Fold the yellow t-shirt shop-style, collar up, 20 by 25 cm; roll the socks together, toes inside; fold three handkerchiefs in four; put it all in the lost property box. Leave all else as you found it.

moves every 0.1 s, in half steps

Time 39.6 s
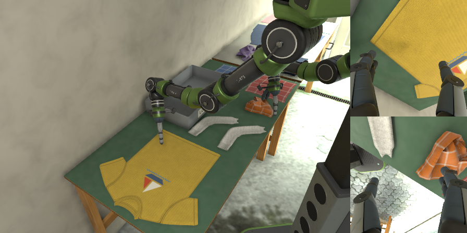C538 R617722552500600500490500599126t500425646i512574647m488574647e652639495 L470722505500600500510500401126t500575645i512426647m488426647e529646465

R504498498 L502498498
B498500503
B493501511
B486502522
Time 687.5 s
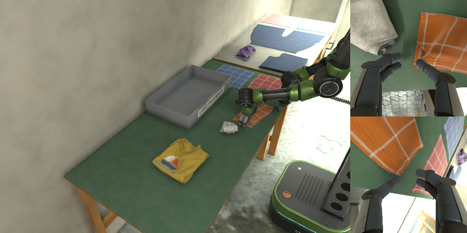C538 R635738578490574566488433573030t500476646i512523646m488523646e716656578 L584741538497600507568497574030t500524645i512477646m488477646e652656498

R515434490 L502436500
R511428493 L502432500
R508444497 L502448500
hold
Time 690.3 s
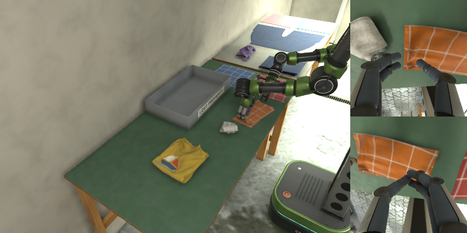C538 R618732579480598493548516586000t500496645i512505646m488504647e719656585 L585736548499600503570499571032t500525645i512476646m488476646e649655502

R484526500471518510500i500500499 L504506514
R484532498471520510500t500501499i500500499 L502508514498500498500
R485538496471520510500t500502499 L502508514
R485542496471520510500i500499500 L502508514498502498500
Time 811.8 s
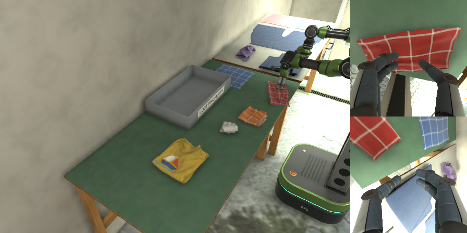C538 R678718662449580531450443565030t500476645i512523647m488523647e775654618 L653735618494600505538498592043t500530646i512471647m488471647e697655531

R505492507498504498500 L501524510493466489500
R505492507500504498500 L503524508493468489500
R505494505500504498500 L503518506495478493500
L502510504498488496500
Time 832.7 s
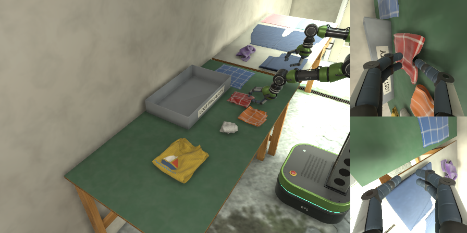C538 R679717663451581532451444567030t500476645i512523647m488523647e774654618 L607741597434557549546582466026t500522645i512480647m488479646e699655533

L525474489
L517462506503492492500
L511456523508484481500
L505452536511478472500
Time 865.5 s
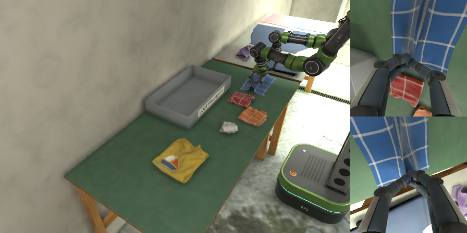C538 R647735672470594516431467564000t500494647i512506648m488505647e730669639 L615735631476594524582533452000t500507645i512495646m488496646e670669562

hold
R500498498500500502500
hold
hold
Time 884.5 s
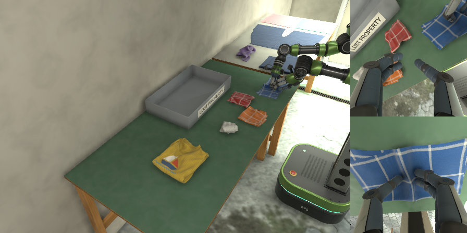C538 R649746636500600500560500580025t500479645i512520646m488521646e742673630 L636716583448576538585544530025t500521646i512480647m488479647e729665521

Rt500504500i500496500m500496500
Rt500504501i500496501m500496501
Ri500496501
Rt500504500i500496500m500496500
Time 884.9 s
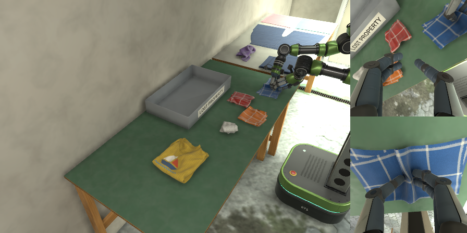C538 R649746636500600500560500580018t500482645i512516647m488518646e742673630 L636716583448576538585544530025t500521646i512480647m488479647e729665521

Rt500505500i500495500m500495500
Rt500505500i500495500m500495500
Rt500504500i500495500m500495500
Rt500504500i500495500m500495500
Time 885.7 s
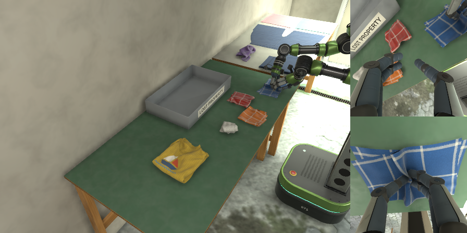C538 R649746636500600500560500580000t500491646i512507647m488507647e742673630 L636716583447576538585544530025t500521646i512480647m488479647e729665521

Rt500499500i500494500m500495500
Ri500499500m500494500
Rt500502499i500497499m500496499
Rt500508497i500494497m500495497
Rt500514494i500490495m500492495
Rt500517492i500487494m500488494
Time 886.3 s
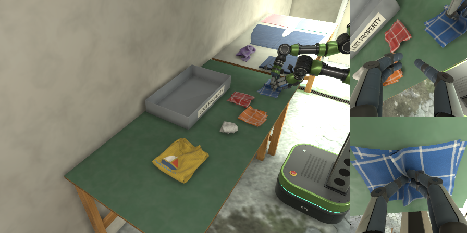C538 R649746636500600500560500580000t500491645i512505647m488505647e742673630 L636716583448576538585544530025t500521646i512480647m488479647e729665521

hold
hold
hold
Rm500489495
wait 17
R506502499
R506496499
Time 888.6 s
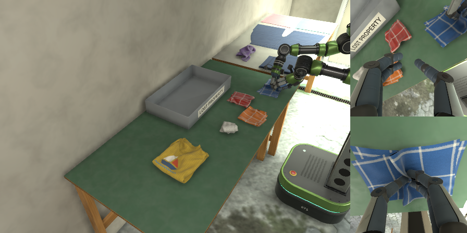C538 R650746636500600500560500580000t500492645i512505647m488505646e742673630 L636716583448576538585544530025t500521646i512480647m488479647e729665521

R504486499
R504476499
R502468500
R502462500
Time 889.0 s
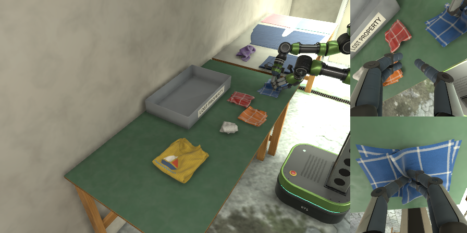C538 R650743636500600500560500580000t500492645i512505647m488505646e743673630 L636716583448576538585544530025t500521646i512480647m488479647e729665521

R502454500502500502500
R500446500502500504500
R500436500502500504500
R500430500502500504500
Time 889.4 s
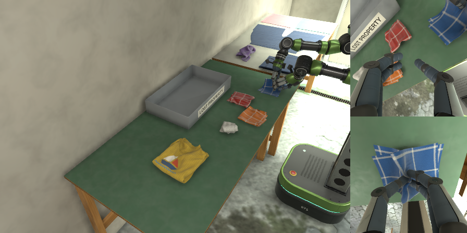C538 R650734636498600501560500580000t500492645i512505647m488505646e745674630 L636716583448576538585544530025t500521646i512480647m488479647e729665521

R500424500504500503500
R500422500505498505500
R498422502507494507500
R496424502509488511500
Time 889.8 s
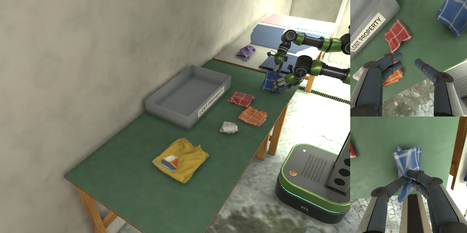C538 R649721636495600504558499581000t500492645i512505647m488505646e746674629 L636716583448576538585544530025t500521646i512480647m488479647e729665521

R495426505512482513500
R493428507512480513500
R491428509514480512500
R489432509512480513500
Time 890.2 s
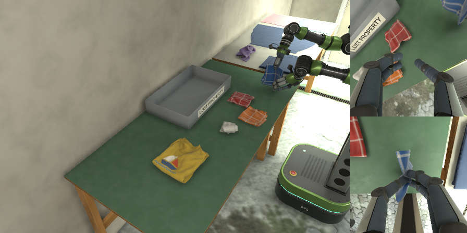C538 R648711637488599509551498586000t500492645i512505647m488505646e746674629 L636716583448576538585544530025t500521646i512480647m488479647e729665521

R491450505509486509500
R496472502505492505500
hold
hold
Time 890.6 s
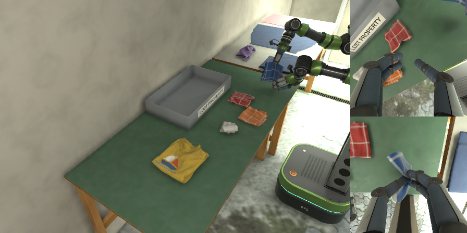C538 R646705638483598513545496589000t500492645i512505647m488505646e745674630 L636716583448576538585544530025t500521646i512480647m488479647e729665521

hold
hold
hold
hold
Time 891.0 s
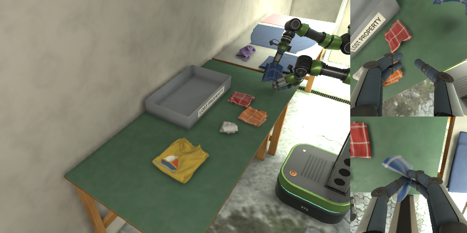C538 R646705638483598513545496589000t500492645i512505647m488505646e745674630 L636716583448576538585544530025t500521646i512480647m488479647e729665521

hold
hold
hold
hold
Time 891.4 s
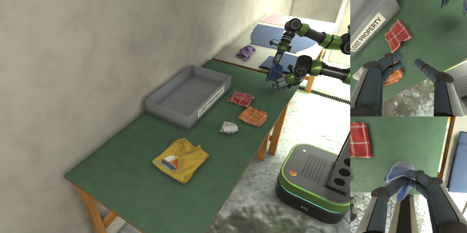C538 R646705638483598513545496589000t500492645i512505647m488505646e745674630 L636716583448576538585544530025t500521646i512480647m488479647e729665521

hold
hold
hold
hold
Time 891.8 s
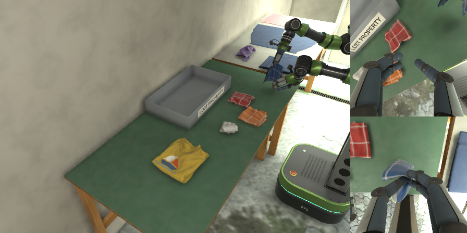C538 R646705638483598513545496589000t500492645i512505647m488505646e745674630 L636716583448576538585544530025t500521646i512480647m488479647e729665521

hold
B500501500
B500507500
B500518500
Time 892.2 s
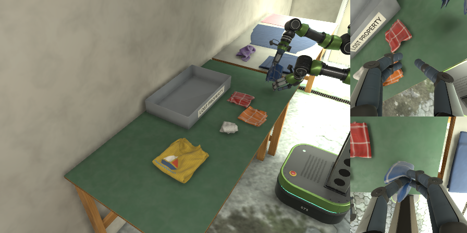C538 R646705638483598512545497589000t500492645i512505647m488505646e744674629 L635716582447576538585544530025t500521646i512480647m488479647e728665521

B500531500
B500542500
B500552500
B500559500
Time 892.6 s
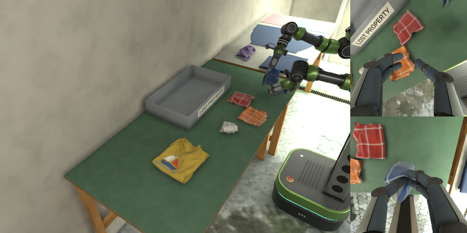C538 R635705622483598512545496589000t500492645i512505647m488505646e735674616 L624716567447576538585544530025t500521646i512480647m488479647e719665509

B500563500
B500564500
B500563500
B500559500
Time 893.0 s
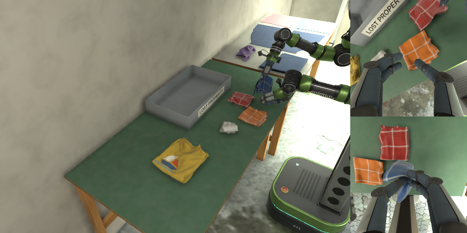C538 R619705601483598513545496589000t500492645i512505647m488505646e719674595 L608716546448576538585544530025t500521646i512480647m488479647e704665487

B500553500
B500545500
B500535500
B500523500
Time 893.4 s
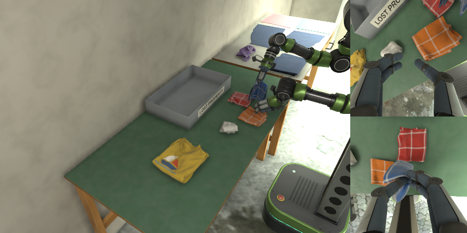C538 R608705587484598513545496589000t500492645i512505647m488505646e708674580 L598716532448576538585543530025t500521646i512480647m488479647e692665472

B500511500
B502508500
B506517500
B511532500
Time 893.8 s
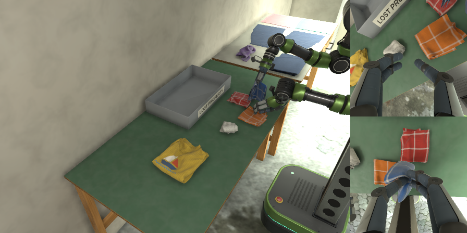C538 R606705585483598512545497589000t500492645i512505647m488505646e704674576 L595715530447576538585544529025t500521646i512480647m488479647e688665468

B515546500
B518555500
B520560500
R498500498 B520559500
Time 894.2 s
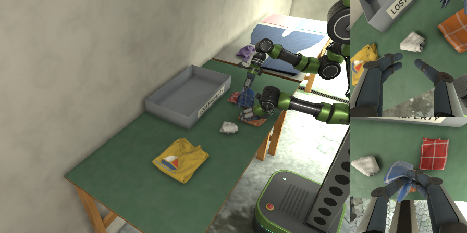C538 R584705569484598513545496589000t500492645i512505647m488505646e686674563 L574716514448576538585543530025t500521646i512480647m488479647e670665456

B518554500
B515545500
B512534500
B507520501
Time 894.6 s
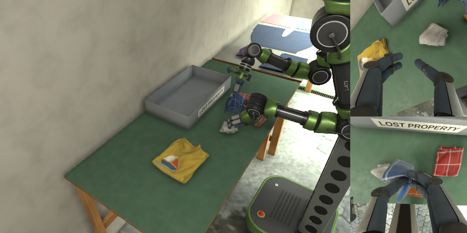C538 R570705559484598513545496589000t500492645i512505647m488505646e670674551 L559716504448576538585543530025t500521646i512480647m488479647e654665443

hold
hold
hold
hold
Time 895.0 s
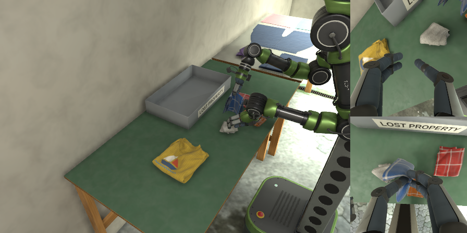C538 R570705559483598512545496589000t500492645i512505647m488505646e668674550 L560716504447576538585544530025t500521646i512480647m488479647e652665442

hold
hold
hold
hold
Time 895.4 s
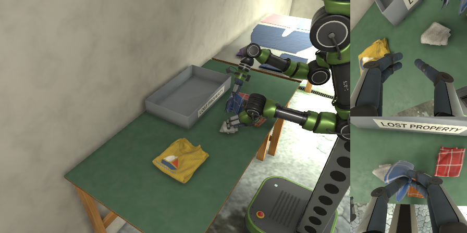C538 R569705559484598513545496589000t500492645i512505647m488505646e668674550 L558716503448576538585544530025t500521646i512480647m488479647e652665442

hold
hold
hold
hold
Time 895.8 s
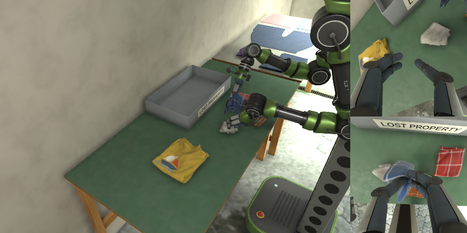C538 R569705559483598513545496589000t500492645i512505647m488505646e668674550 L559716504447576538585544530025t500521646i512480647m488479647e652665442

hold
hold
hold
hold
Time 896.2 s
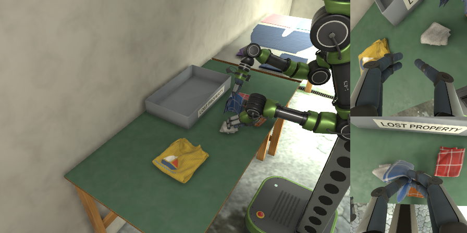C538 R569705559483598513545496589000t500492645i512505647m488505646e668674550 L559716504447576538585544530025t500521646i512480647m488479647e652665442

hold
hold
hold
hold
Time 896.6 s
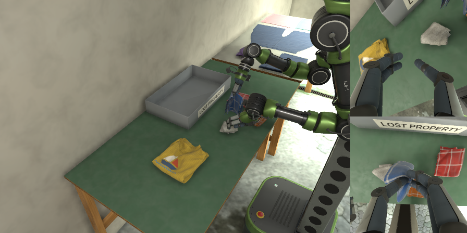C538 R569705559483598513545496589000t500492645i512505647m488505646e668674550 L559716504447576538585544530025t500521646i512480647m488479647e652665442

hold
hold
hold
hold
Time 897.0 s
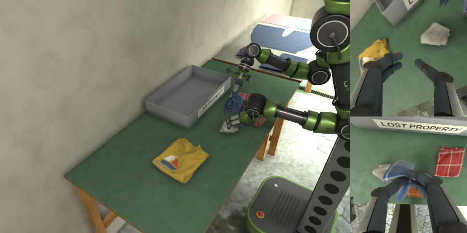C538 R569705559483598513545496589000t500492645i512505647m488505646e668674550 L559716504447576538585544530025t500521646i512480647m488479647e652665442

hold
hold
hold
hold
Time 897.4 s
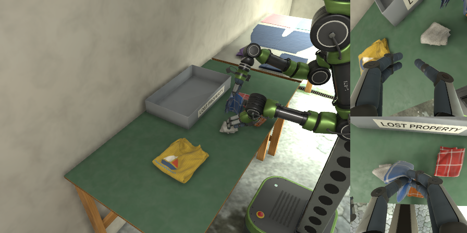C538 R569705559483598513545496589000t500492645i512505647m488505646e668674550 L559716504447576538585544530025t500521646i512480647m488479647e652665442

hold
hold
hold
hold
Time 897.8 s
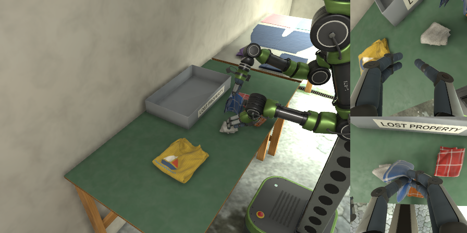C538 R569705559483598513545496589000t500492645i512505647m488505646e668674550 L559716504447576538585544530025t500521646i512480647m488479647e652665442

R498486518507492505500 L481494509504496498500
R495472539513484508500 L460490517507490495500
R489460558520476514500 L443484526511486493500
R486458564522474513500 L439482528511484491500
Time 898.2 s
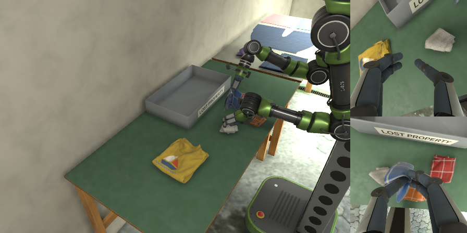C538 R569702564479596517539493592000t500492645i512505647m488505646e667673551 L554715506448576538584541535025t500521646i512480647m488479647e648668445

R485460569522474515500 L441480526511484491500
R483460569522474513500 L443478526511484493500
R481464571522474513500 L445478523511484493500
R479464573524474513500 L448476521511486493500
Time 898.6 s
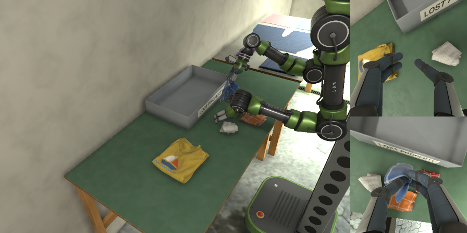C538 R565695577467591525524483595000t500492645i512505647m488505646e664673553 L543711511448577538582533546025t500521646i512480647m488479647e638671449

R478466578526474511500 L450474521511486493500
R474466580525474509500 L452472518509488495500
R470466583527474507500 L454470518510490497500
R469468587527474505500 L456466516508490499500
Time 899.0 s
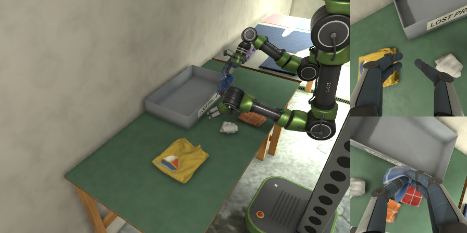C538 R560689590458585532511470595000t500492645i512505647m488505646e659671557 L535707514448576539580528553025t500521646i512480647m488479647e631673453

R467468589529474504500 L458464516508490499500
R465468591529472504500 L458462516508490497500
R461470592529472504500 L459462513508492497500
R460472592529472504500 L461462513508492497500
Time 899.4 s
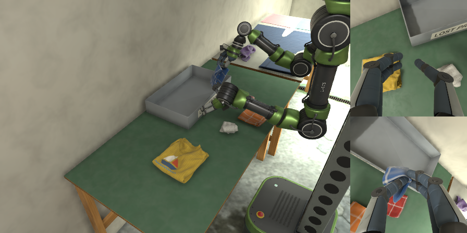C538 R554684605451578538498455590000t500492645i512505647m488505646e652669563 L528701517447575539578524558025t500521646i512480647m488479647e624674456

R458476592529474504500 L465464513508492499500
R457478588527474503500 L467464512508490499500
R457480586524478501500 L469466512508490499500
R456482584520482499500 L471466512508492497500
